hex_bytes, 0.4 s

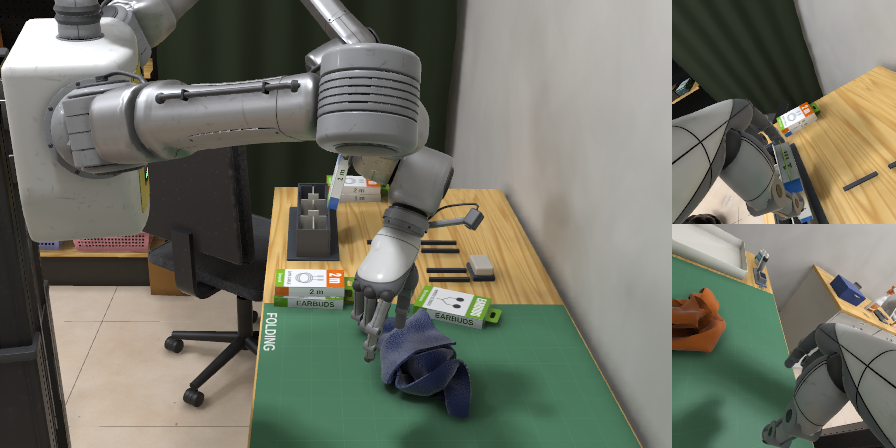R 86 622 948, -1 100 0, -54 -1 -84, 53, tips 11 4 134, 16 99 135, 7 47 80, -11 44 71. L 36 576 1604, 14 99 2, 4 1 -100, 44, tips 12 -10 134, 17 -92 136, 7 -48 73, -11 -44 66. Base. Camera 1636, 1 43 90, 100 -2 0

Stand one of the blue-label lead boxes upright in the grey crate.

8008008008008008007D880080080080080080080080080080080080093E39186581E7B37DEB94800800800800800800800800800800800800800800800
